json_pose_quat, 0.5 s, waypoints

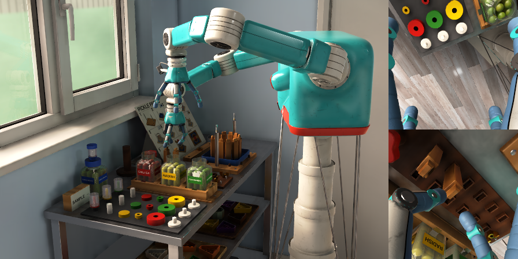R 521 -234 142, -1 -1 -100, -93 36 0, 24, tips 0 -19 123, 92 0 112, 0 18 123, -93 0 112. L 479 104 369, 0 0 -100, 0 -100 0, 126, tips 0 73 123, 73 0 123, 0 -73 123, -73 0 123. Base. Camera 346 1711 732, 5 -96 -27, -100 -5 -1
{"right": {"position": [0.521, -0.234, 0.142], "rotation": [0.005, 0.564, -0.826, 0.002], "gripper": 0.024, "thumb": [0.000, -0.019, 0.123], "index": [0.092, 0.000, 0.112], "middle": [0.000, 0.018, 0.123], "ring": [-0.093, 0.000, 0.112]}, "left": {"position": [0.479, 0.104, 0.369], "rotation": [0.000, 1.000, 0.000, -0.001], "gripper": 0.126, "thumb": [0.000, 0.073, 0.123], "index": [0.073, 0.000, 0.123], "middle": [0.000, -0.073, 0.123], "ring": [-0.073, 0.000, 0.123]}, "base": [0.000, 0.000, 0.000]}

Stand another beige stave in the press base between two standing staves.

{"right": {"position": [0.521, -0.235, 0.106], "rotation": [-0.003, 0.560, -0.828, 0.003], "index": [0.096, 0.000, 0.108], "ring": [-0.096, 0.000, 0.108]}, "base": [0.000, 0.000, -0.001]}
